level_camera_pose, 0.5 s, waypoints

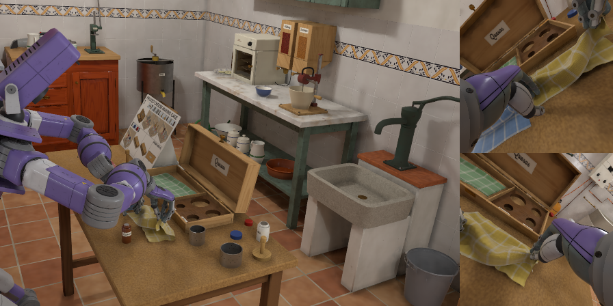R -176 800 1442, 2 100 0, 86 -2 51, 0, tips 15 40 125, 21 51 126, 4 49 125, -13 47 122. L -306 856 1568, 1 100 1, -86 1 -51, 30, tips 15 -24 125, 21 -69 126, 4 -69 125, -13 -70 122. Base. Camera 877, 3 35 93, 100 -8 0
R456700611502600500586498551000t500500500i500500500m500500500r500500500 L424714642501600501414501449030t500500500i500500500m500500500r500500500 B500500500

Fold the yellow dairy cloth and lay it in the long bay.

R456700611501600501586499551000t504535481i498480491m501491495 L426715643500600501414500449030i500501500
